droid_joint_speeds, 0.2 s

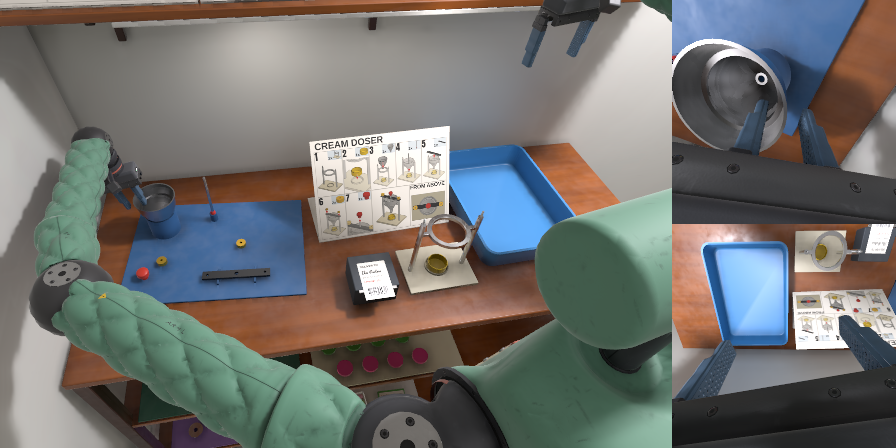R joints 129 66 -93 113 -61 112 -127, 583 -376 600, 0 0 -100, 0 100 0, 110. L joints 86 43 -95 52 103 -82 -4, 988 515 133, -3 -17 -98, 18 97 -17, 34. Torso joints 715. Base. Camera 16 380 1004, 59 -30 -75, -41 -91 4

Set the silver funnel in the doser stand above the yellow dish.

[0.00, 0.00, 0.00, 0.00, 0.00, 0.00, 0.00, 0.00, 0.00, -0.03, -0.01, -0.04, -0.01, -0.04, 0.00, 1.00, 0.000, 0.000, 0.000, 0.00]
